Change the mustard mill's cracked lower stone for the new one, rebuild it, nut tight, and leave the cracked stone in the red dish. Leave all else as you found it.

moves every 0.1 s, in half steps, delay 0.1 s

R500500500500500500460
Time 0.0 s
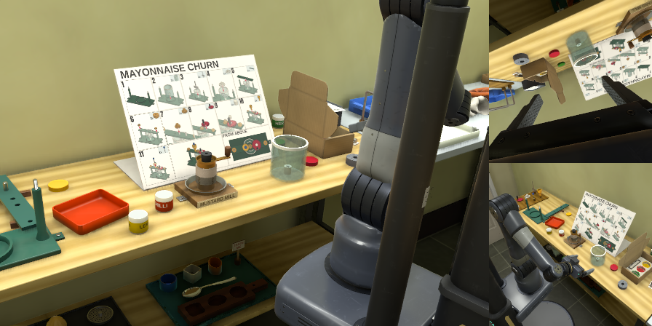C525 R585609543446548569418490443110e572522461

R496498501499498499460
R489498500500492497460
R476494498500482492460
R463490496502474487464
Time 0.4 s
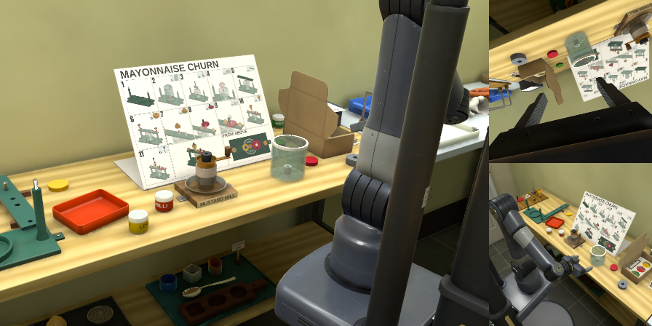C525 R583609543444550566421491439087e572522461

R448486494502462482500
R435484492502452476500
R424482491504444472500
R420480490507440472500
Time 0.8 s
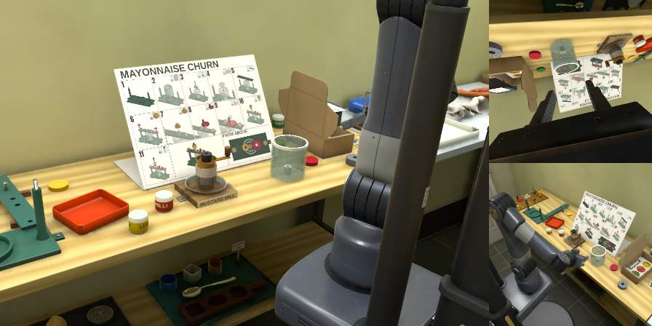C525 R571605541435558548443504418055e569522458

R421482491507440472500
R421482491508438471500
R421482491511440471500
R424482491514442474500
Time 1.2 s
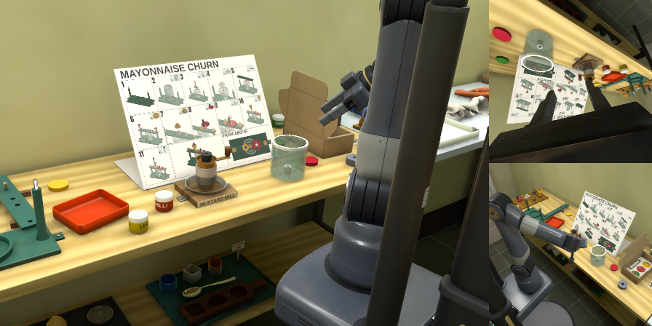C525 R553602540434572521488517402055e569522455

R425482493514442474500
R427484494515442475500
R427486497518442475500
R427486497518442475500
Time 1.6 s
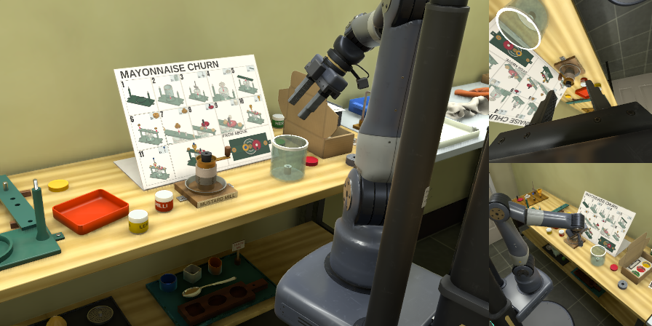C525 R537598538445583502534525410055e571522456

R427484497518444475500
R428486499521446478500
R426486500523446478500
R428486502523446478500
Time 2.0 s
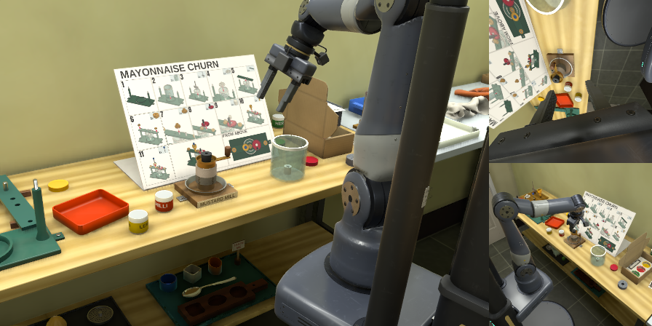C525 R520595538462593496573527437055e570522462

R428486502523448481500
R428488504525450483500
R428488504526450484500
R432488503525454485500
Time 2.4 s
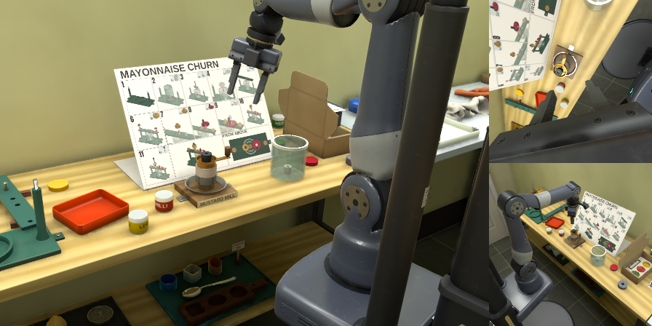C525 R504592539478598502595521476055e565522468

R440490503522460488500
R452492504520468492500
R466494504514478495500
R480496502509486497500
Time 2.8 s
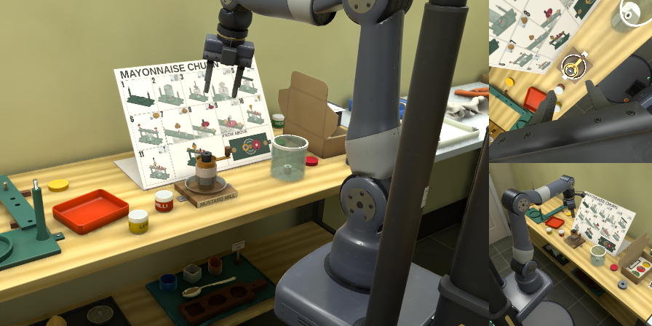C525 R492590539485598512599514506055e560523472

R490498501504492499500
R497498500
hold
hold
hold
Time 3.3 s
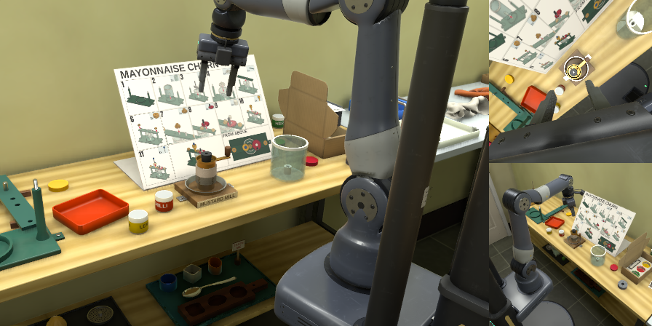C525 R489590540485598514599513511055e558523472

hold
R503498500
hold
R503498500
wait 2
R503502500
R503510500e501510499
R501526499e501528499
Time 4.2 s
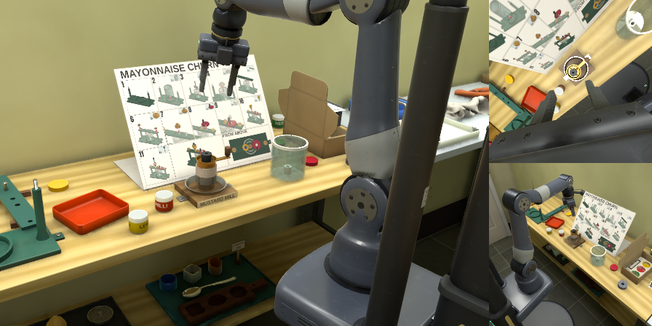C525 R490590540485598514599513511055e558523472

R501542499e500540500
R500550500e500542500
R501550501e500540500
R503542500e500540500
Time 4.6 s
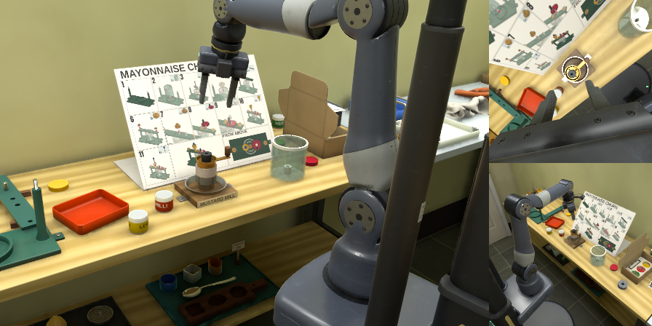C525 R490598540485598514599513511055e558531472

R503538500e501542499
R500534500e501542499
R500524500e501538499
hold
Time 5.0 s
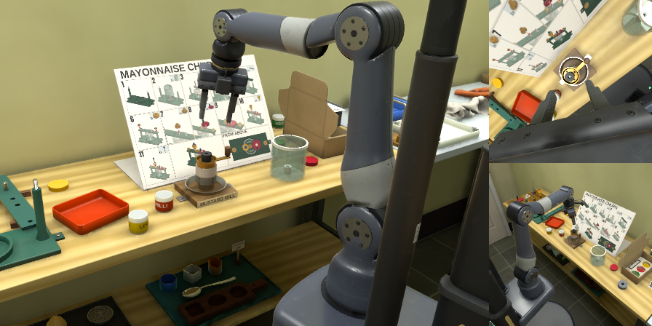C525 R490607540485598514599513511055e558540472

hold
hold
hold
hold
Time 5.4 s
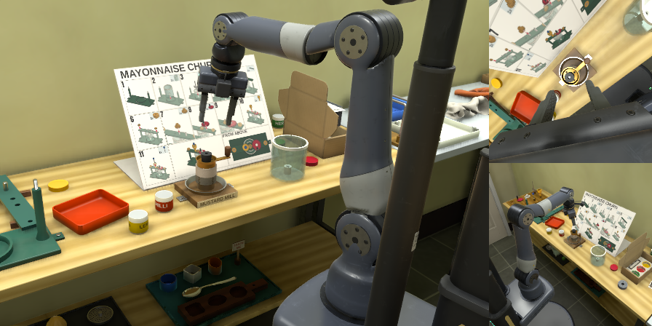C525 R490608540485598514599513511055e558542472

R500504500497516503500
R499510501493536504500
R497518503487560504500
R496524504484580504500
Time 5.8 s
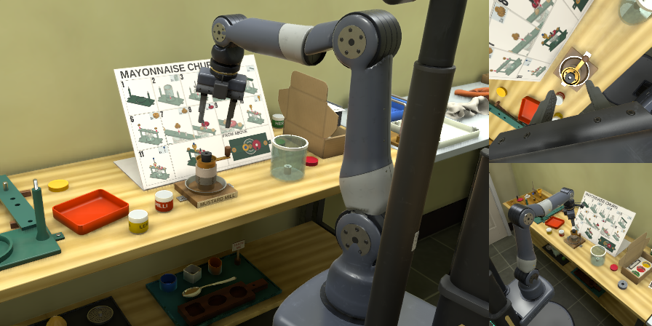C525 R489610540486598513599515492055e558542473

R494530505483594502500
R491532505483602502500
R491532505484604504500
R493532504486606502500
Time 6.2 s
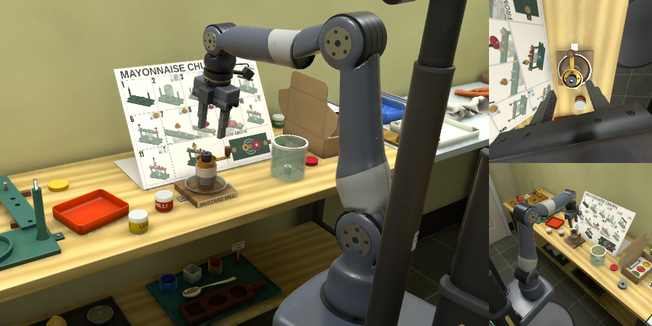C525 R487617541492599509568512428055e553544477

R494530505486606499500
R493530504487604498500
R493530504490600498500
R494528503493592495500
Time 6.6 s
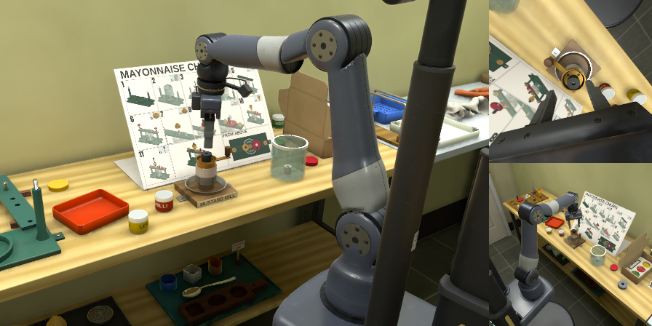C525 R485624542497600503497503400055e548546482

R497520503494570497500
R497512503496546498500
R501506501499522499500
hold
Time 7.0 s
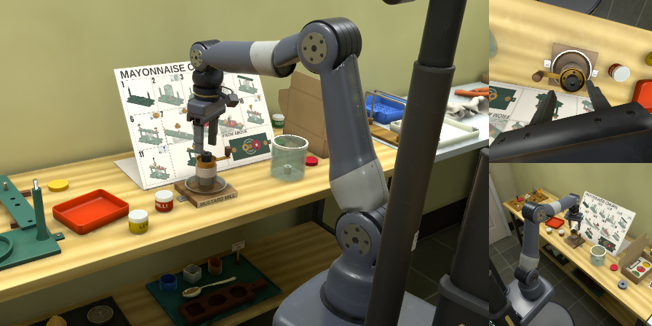C525 R484628543500600500452500412055e544548485

R501498499500500500500
hold
R501500499500500500488
R505504493
R505510487
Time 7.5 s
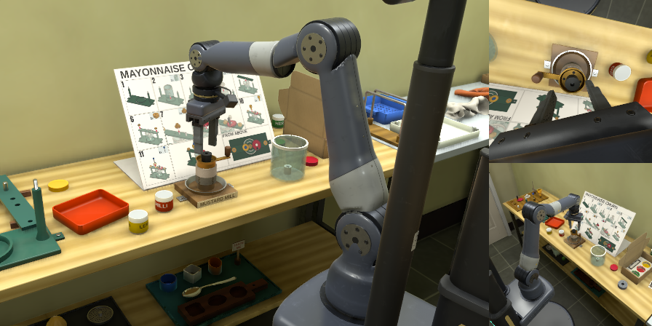C525 R484628542500600500452500412053e544548486

R505518490
R502520496
R501514499
hold
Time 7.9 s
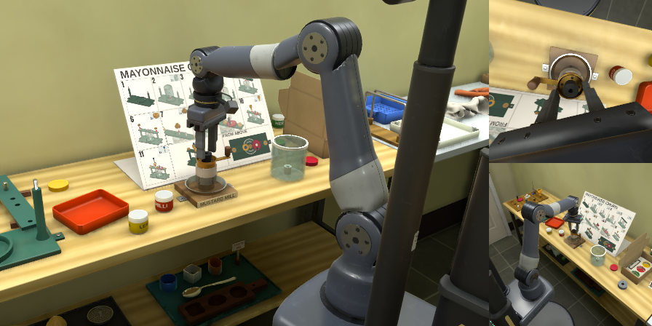C525 R485632541500600500452500412043e544548485

hold
R501498501500500500474
hold
hold
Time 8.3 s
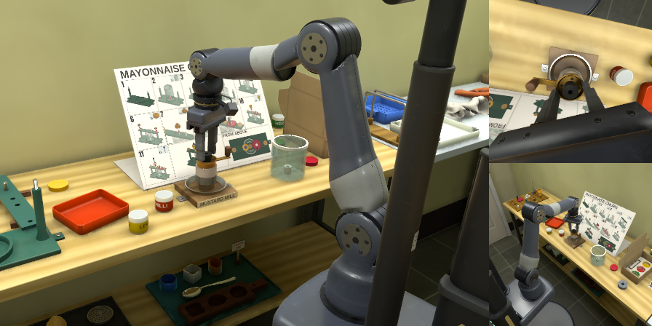C525 R485632541500600500452500412041e544548485

hold
hold
hold
R503500500500492500500
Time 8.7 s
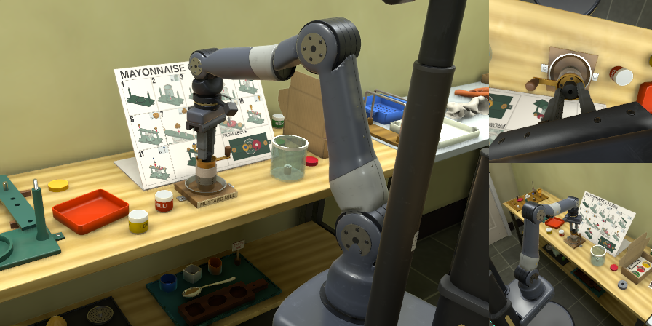C525 R485632541500600500452500412026e544548485

R503500500500454500500
R503498500500414500500
R501498501500394500500
R501498501499388501500
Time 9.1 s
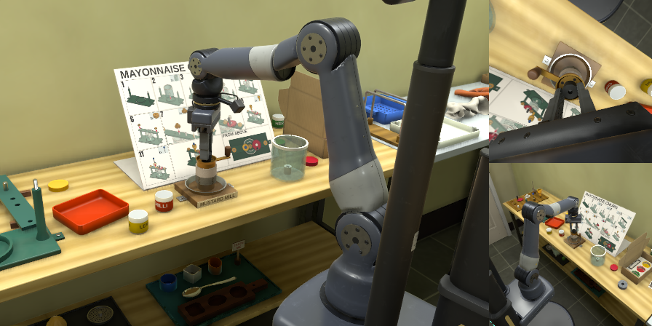C525 R485632541500600500492500400026e544548485

R501498501499390501500
R503498503499390501500
R503498503499390501500
R503498503500388503500
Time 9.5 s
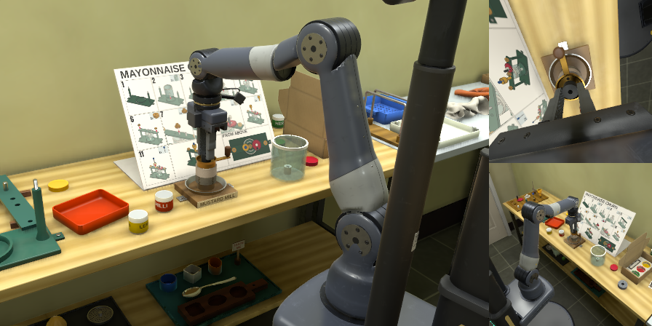C525 R485632540500600500568500427026e544548485

R501498504501388501500
R501498504501390501500
R501498504501390501500
R501498504501390501500
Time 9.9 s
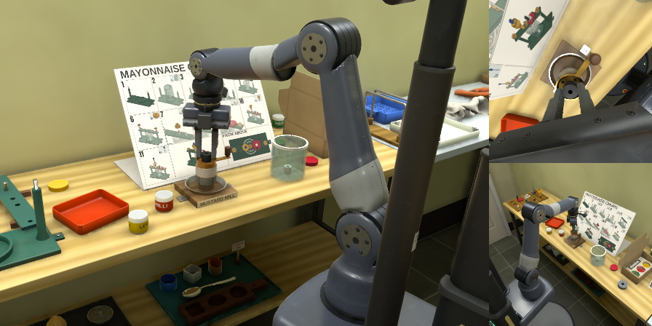C525 R485632540500600500600500500026e544548485

R498498504500390503500
R498498504500390503500
R498498504500390503500
R498498504500388503500
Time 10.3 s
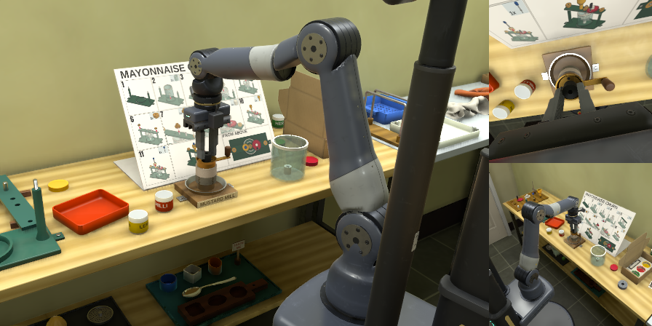C525 R485632540501600500575499566026e544548485

R497498503498390504500
R497498503498390504500
R497498503500390503500
R497498503499388501500
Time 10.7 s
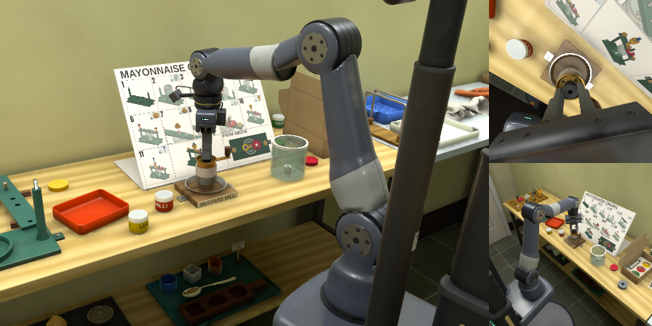C525 R485632541501600500493500600026e544548485

R499498501499390501500
R499500501499390501500
R497498500499390501500
R497498500499388501500
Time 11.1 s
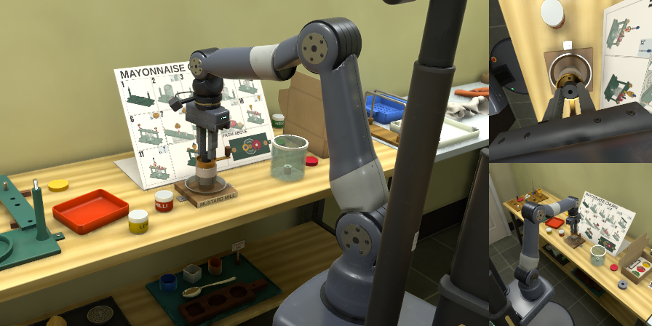C525 R485632541501600501422500563026e544548485

R497498500499388501500
R500498500499390501500
R500498500499390501500
R500498500499396501500
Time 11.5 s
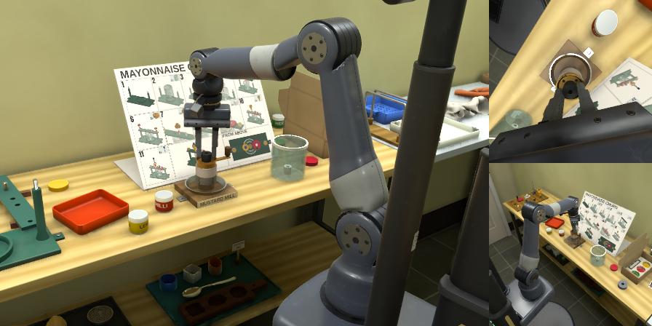C525 R485632541500600500401500486026e544548485

R500498500499434501500
hold
hold
R500500500499500501500
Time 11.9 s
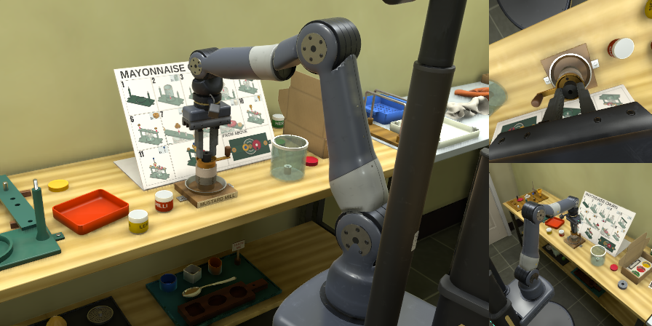C525 R485632541500600500414501449026e544548485

R500500500499500501511
hold
hold
hold
R503498500500508500500
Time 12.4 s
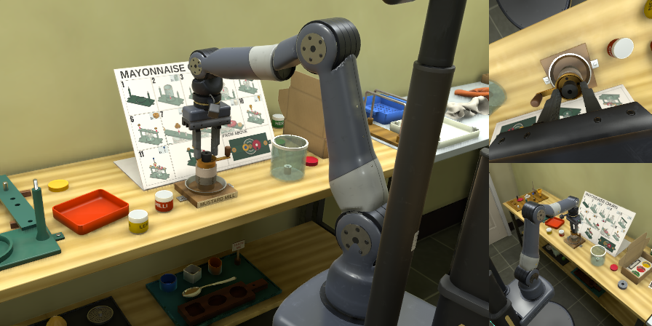C525 R485632541500600500414500448037e544548485

R503498500500546500500
R501498499500586500500
R501498499500604500500
R501500499500608500500
